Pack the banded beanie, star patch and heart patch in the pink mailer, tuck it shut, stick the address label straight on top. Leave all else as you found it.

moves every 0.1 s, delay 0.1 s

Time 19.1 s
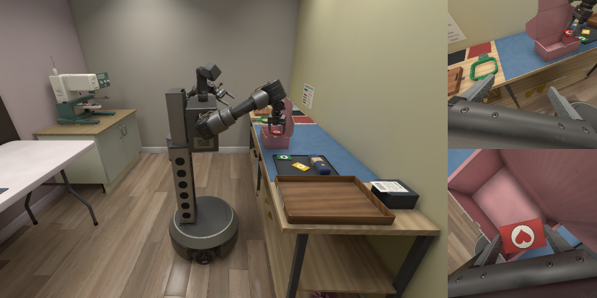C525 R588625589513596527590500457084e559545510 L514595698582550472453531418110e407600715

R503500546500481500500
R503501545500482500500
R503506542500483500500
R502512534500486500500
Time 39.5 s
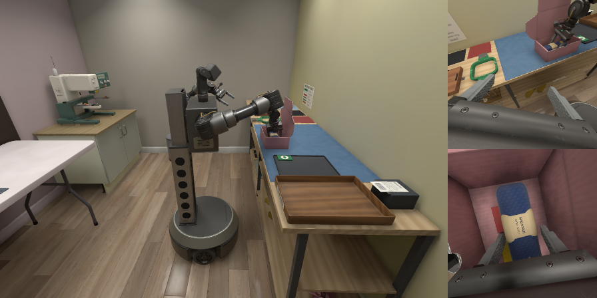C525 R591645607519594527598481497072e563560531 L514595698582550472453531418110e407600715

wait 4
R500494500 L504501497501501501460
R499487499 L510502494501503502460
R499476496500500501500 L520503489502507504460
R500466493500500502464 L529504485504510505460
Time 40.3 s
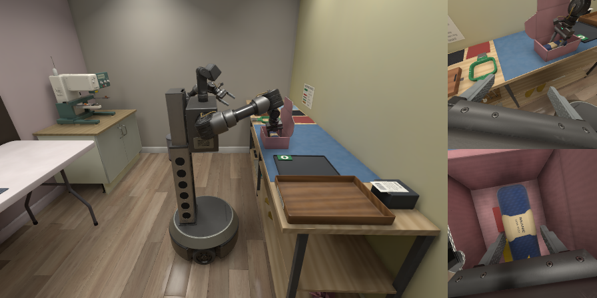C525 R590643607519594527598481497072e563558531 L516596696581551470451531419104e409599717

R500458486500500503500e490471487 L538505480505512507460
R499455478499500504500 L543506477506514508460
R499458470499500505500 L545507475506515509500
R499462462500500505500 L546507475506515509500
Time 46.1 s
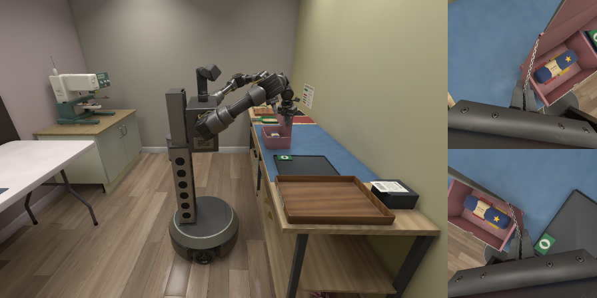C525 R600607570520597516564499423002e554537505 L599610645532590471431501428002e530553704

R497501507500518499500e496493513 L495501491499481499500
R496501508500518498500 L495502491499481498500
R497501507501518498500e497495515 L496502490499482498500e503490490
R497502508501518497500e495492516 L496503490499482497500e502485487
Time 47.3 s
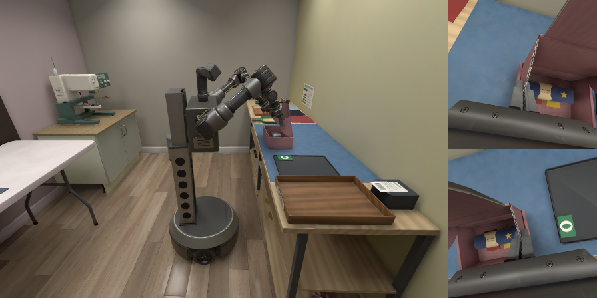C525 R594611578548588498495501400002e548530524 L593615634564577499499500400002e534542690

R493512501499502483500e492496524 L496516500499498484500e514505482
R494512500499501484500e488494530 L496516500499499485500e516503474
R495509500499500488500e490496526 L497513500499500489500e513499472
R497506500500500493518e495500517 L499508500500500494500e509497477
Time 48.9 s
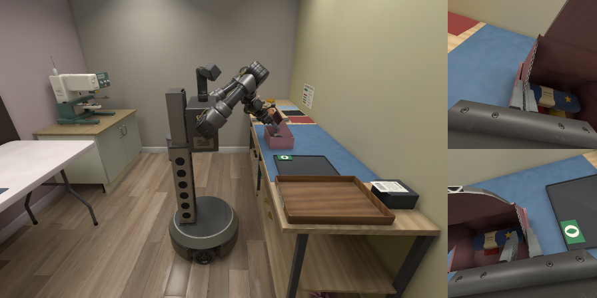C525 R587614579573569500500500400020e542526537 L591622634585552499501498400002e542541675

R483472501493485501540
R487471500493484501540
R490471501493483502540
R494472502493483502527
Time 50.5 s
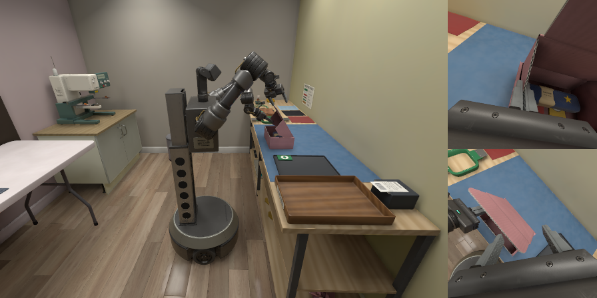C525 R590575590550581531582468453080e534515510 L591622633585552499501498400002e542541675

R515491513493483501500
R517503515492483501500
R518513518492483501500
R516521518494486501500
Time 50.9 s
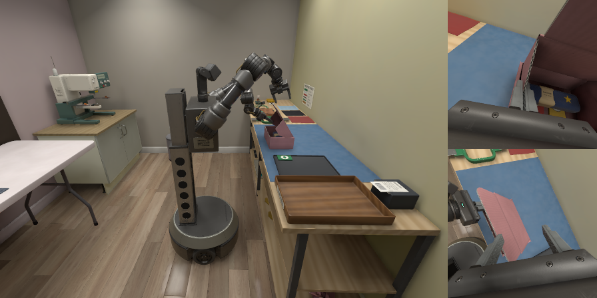C525 R597574596540585533592465479080e535516517 L591622633585552499501498400002e542541675

R512525517495488501500
R502523512497492502500
R492520507498495503500
R486518503500498504500
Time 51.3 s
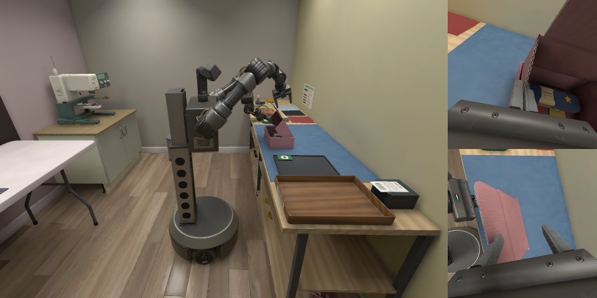C525 R599583603532589533594467496080e540522525 L591622634585552499501498400002e542541675

R485518501500500504500
R488522501500500505500
R490525501500500505500 L500501500500499502500
R495526500500500505500
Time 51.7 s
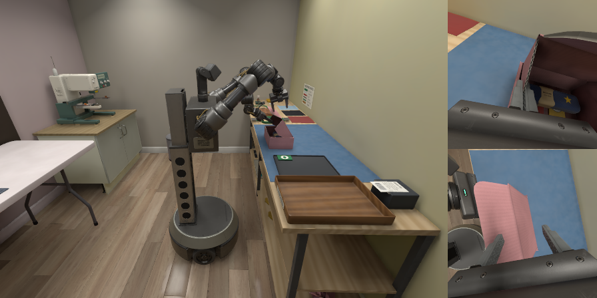C525 R594591603526590534596473497080e543524524 L591623633586551499500497400002e542541675

R499527499500500505500
R503525499500500505500
R505525499500500506500
R506523499500500506500
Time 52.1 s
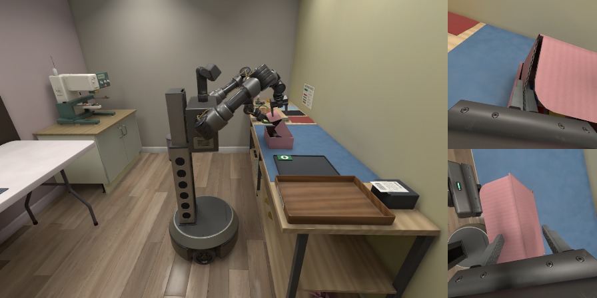C525 R594600603519592534598481497080e548529524 L591623634586551499500497400002e542541675

R506521499500500505500
R505515499500500503500
R503509500499500502500
R502504500
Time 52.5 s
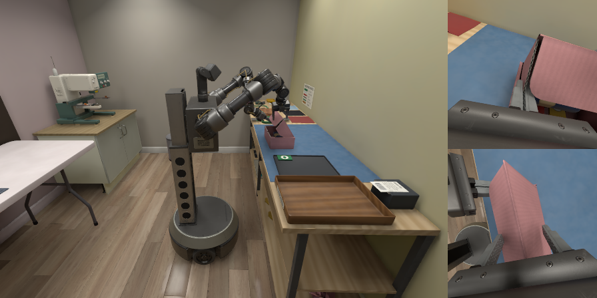C525 R596607603512593534599488498080e552534525 L592622634585552500502498400002e542541674

hold
hold
R502501500500501499460
R502501500500501499460
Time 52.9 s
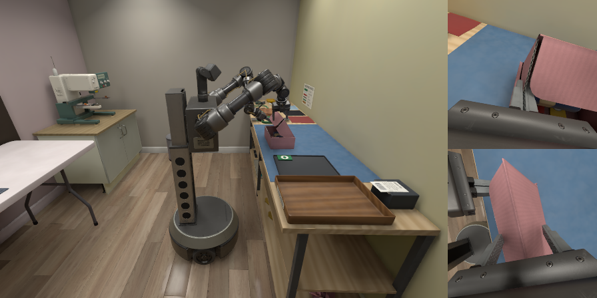C525 R596607603511594533599489498080e552535526 L592622634585552501502498400002e543541673

R501501500500500499460
hold
R502500500501501499473
hold
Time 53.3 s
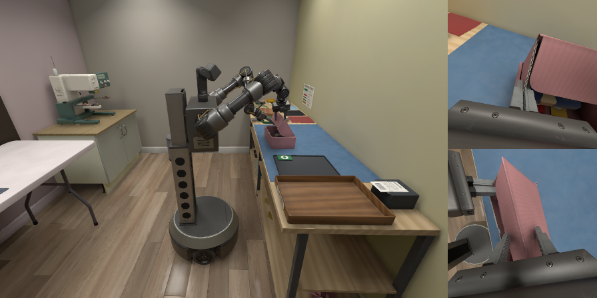C525 R596608603512593534599488497041e552535525 L591622634585552500502498400002e542541674

R500500500500500500500
R500500500500500500497
hold
hold
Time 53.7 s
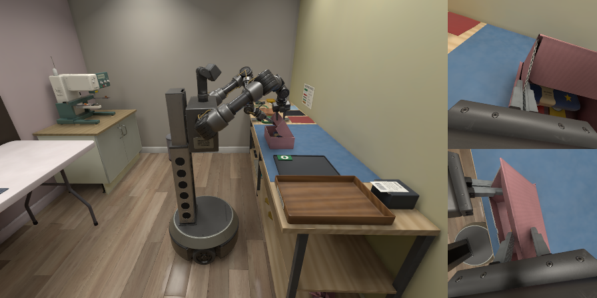C525 R596608603513593534599488497036e552535525 L591622634585552500501498400002e542541674

hold
hold
L500500500500500500500
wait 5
R500500501 L500501500
L500501500499500501500
L500501500499500501518
R500500501
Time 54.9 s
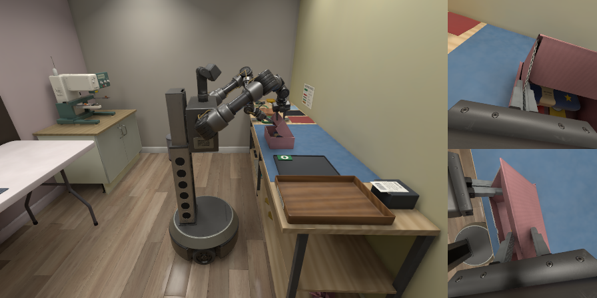C525 R596607603513593534599488497036e552535525 L591622634585552500501498400002e542541674

R500500501
hold
hold
hold
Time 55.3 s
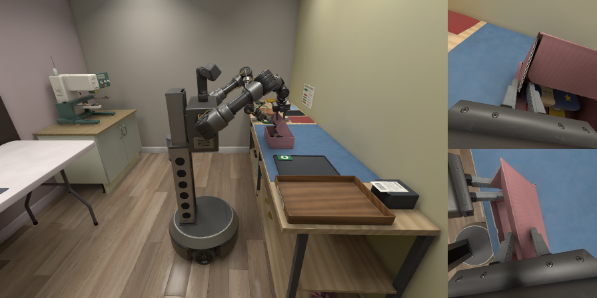C525 R596607603513593534599488497036e552535525 L591623634585553500501497400020e542541675

L496496500500501501500
L493490501500501502500
L489480504501502504500
L486474508502503507500
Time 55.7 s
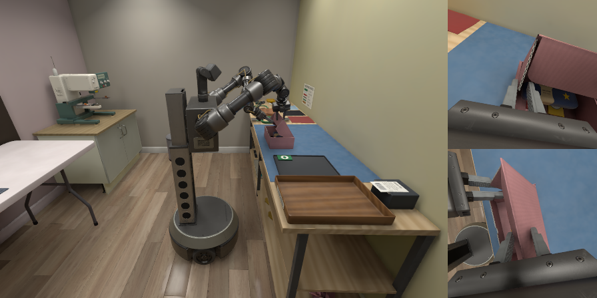C525 R596607603513593534599488497036e552535525 L590621634584554499501497400020e540540677

R497502501500500499500 L488473517502504510500
R495505502500500497500 L493477524502505512500
R491510503499500495500 L499484524502507514500
R488515503499499493500 L504491519503507515500
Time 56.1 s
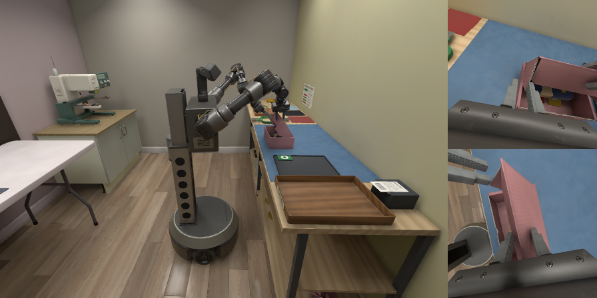C525 R595608603515593534599486497036e552535525 L585610640576565496496500400020e525536696

R486518502500499493500 L507497511503507515500
R487519500500500493500 L508501504503507515486e498500502
R488520500500500493500 L509503502503508515500
R489521500499500492500 L509502503504507515500
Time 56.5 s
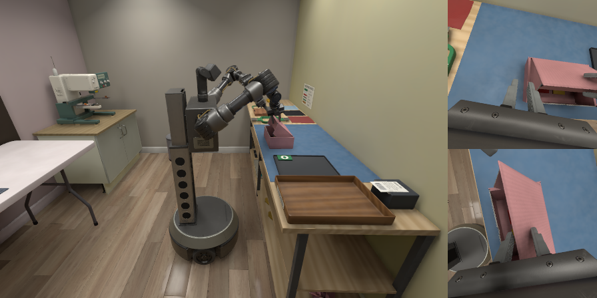C525 R590614604525591534597475498036e552534523 L587608646559580492485501401016e519539704

R490521501499500493500 L508502504503507515500
R490519500500500495536 L507502504503506514500
R489514500500500499500 L506501503502505511500
R488510500500500503500 L504500501501503507500
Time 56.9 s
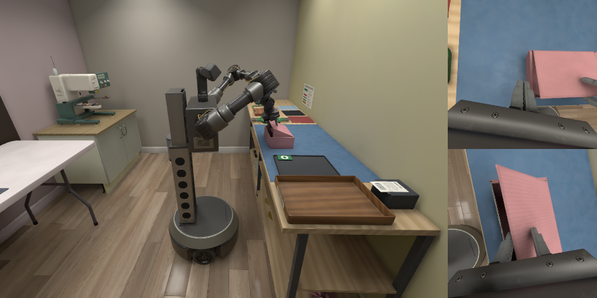C525 R585622604535588534593464498036e553536525 L590609648539591490475500403002e523538700

R487507501500500505500 L501500500
R488506501500500505500
R491509501500500504500 L500500500501500500500
R493513501500500503500
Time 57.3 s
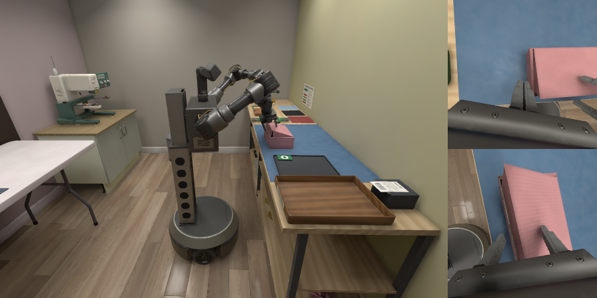C525 R580625604531589533595468498072e553537525 L591609648533594490472499404002e525538698

R495516500 L500500500500500500500
R497516500 L500500500
R498514500
R499512500
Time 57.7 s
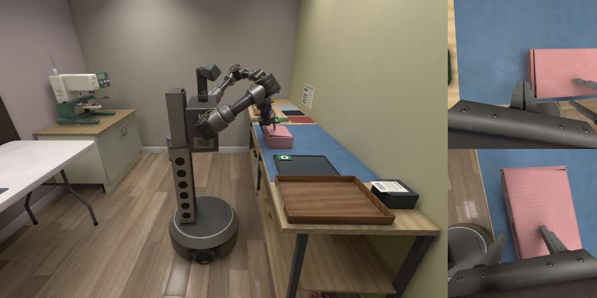C525 R578630604529590533595470498072e555540526 L591609648533594490472500404002e525538698

R499509500
R500506500
hold
hold
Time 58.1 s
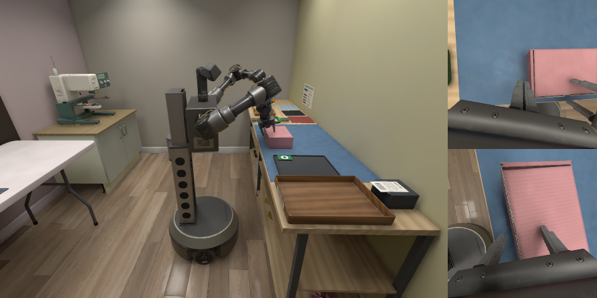C525 R578633604529590534595470498072e556542526 L591609648533594490472500404002e525538698

hold
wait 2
R499496499502502502500
R499488497505505502500e497493487
R500477491509509502500e496489475
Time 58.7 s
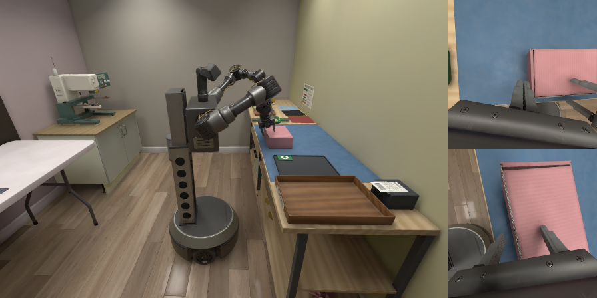C525 R578633604529589534595470496072e556542526 L591609648533594490472500404002e525538698

R500471484512512501464e496489464
R502474474514514501500e497493454
R503482466514514501500e497499448
R505487463514514501500e496504445
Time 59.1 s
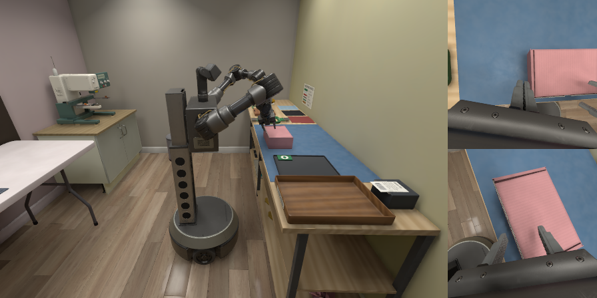C525 R578623598534584543594474476056e555538512 L591609648533594490472500404002e525538698

R507489462514514501500e494508445
R512492462514514501500e494513446
R516496463514513501500e494518448
R520498463514513501500e492522450
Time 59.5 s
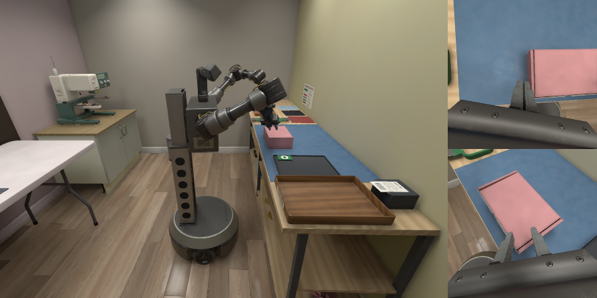C525 R582618582542574552587484453036e553541489 L591609648533594490472500404002e525538698

R522499463514514501500
R523499464514514501500
R522499464514514501500
R522499464514514501500
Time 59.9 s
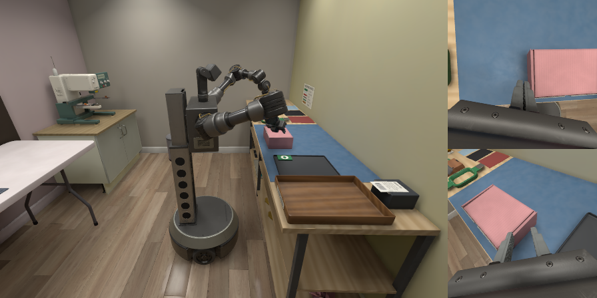C525 R593617564553563557574499432036e549555463 L591609648533594490472500404002e525538698

R523499463514514501500
R523499463514514501500e481524467
R522499463514514501500e480522470
R522499464514514501500e482522475
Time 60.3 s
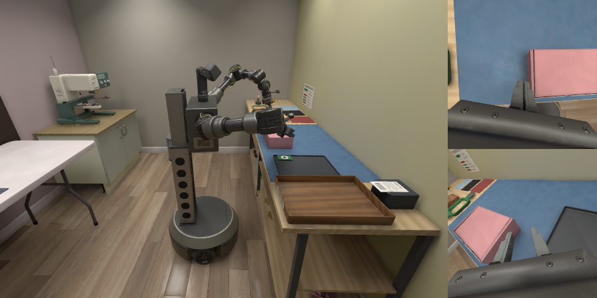C525 R602617551562553557560514421036e543563452 L591609648533594490472500404002e525538698

R522499463514514500500e481522476
R522499462514514500500
R522499462514513501500
R521499462514514501500
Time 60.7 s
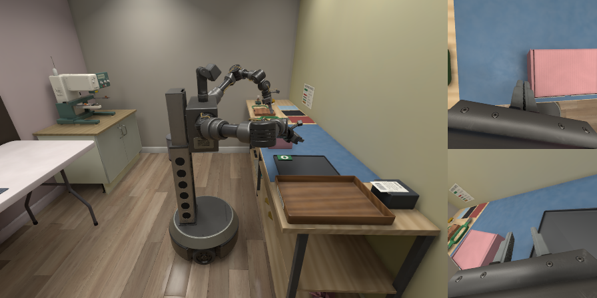C525 R611617535573543553542532415036e535573441 L591609648533594490472500404002e525538698

R520500461514514501500
R519501460514514501500
R518502460514514500500e487513490
R517503460514514500500e487508491
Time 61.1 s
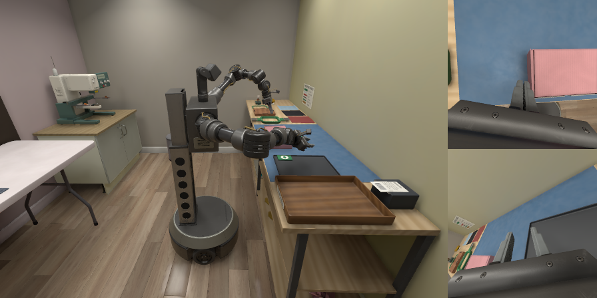C525 R621617518582535545524551417036e529580435 L591609648533594490472500404002e525538698

R517503459514514501500e488509492
R517503459514514501500e491511494
R517502459514514501500e492508495
R517502459514514501500 L500500500
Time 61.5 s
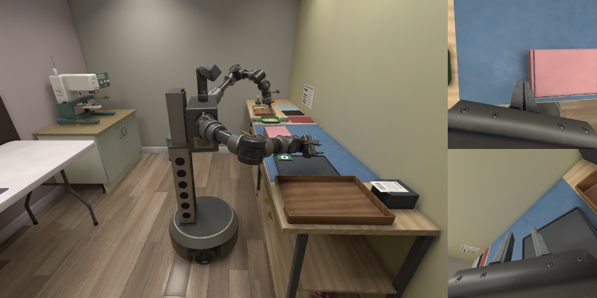C525 R630618499591527533505569428036e523585431 L591609648533594490472500404002e525538698

R517503458514515501500
R517503459514514501500
R516503460513514501500
R516503459514514501500
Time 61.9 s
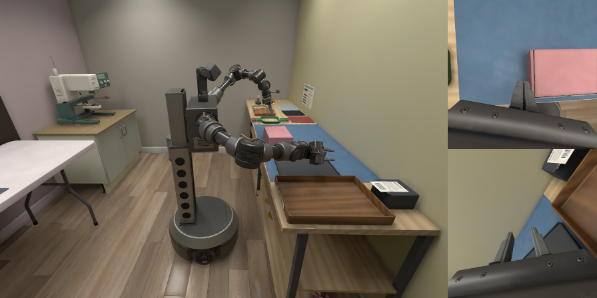C525 R636619484595524520492581442036e522587430 L591609648533594490472500404002e525538698

R516503459514514501500
R516504459513514501500e505501503
R515503460513514501500e506499504
R515506460514514501500e507501504
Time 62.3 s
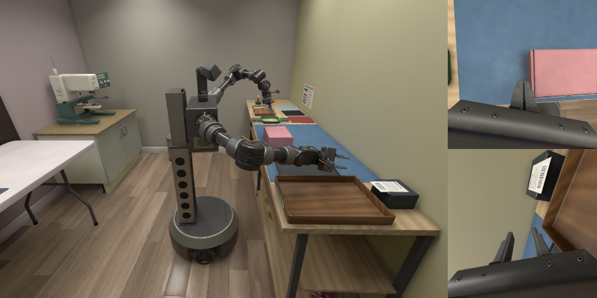C525 R644621466597524505480591463036e523588430 L591609648533594490472500404002e525538698

R515509460514514501500e509504504
R514513461514514501500e511505507
R513516465513514501500
R510514473510511501500
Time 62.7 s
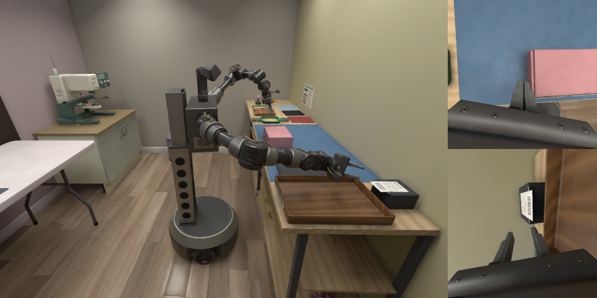C525 R651625449596526491473595487036e526590432 L591609648533594490472500404002e525538698

R506510483506507501500
R502504491503504500500
hold
hold
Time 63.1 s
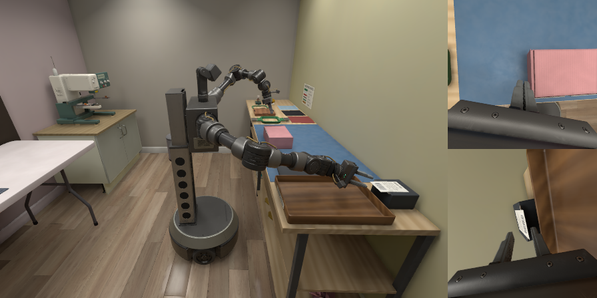C525 R654629441594529482471596501036e529592435 L591609648533594490472500404002e525538698

R500500501
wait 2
R504501499
R508502498
R514504498
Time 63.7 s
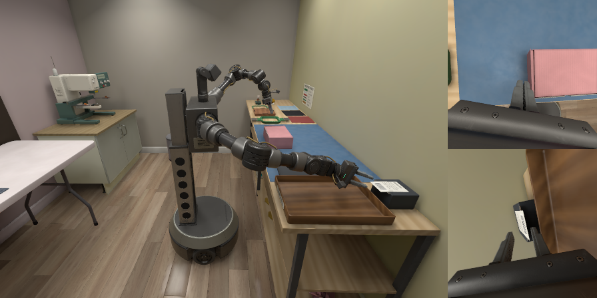C525 R655629440594529482471596501036e531592436 L591609648533594490472500404002e525538698

R518505496
R518505496
R514504497
R510502498
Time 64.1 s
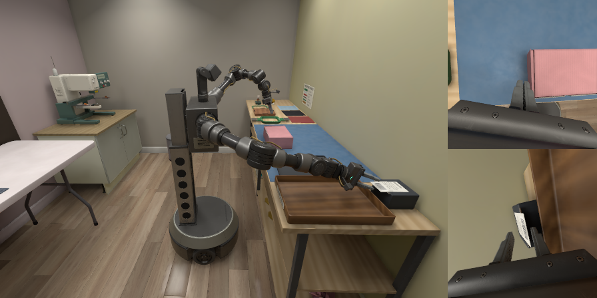C525 R662631439594529482471596501036e536594440 L591609648533594490472500404002e525538698

R506501499
hold
hold
R500500500500500500464
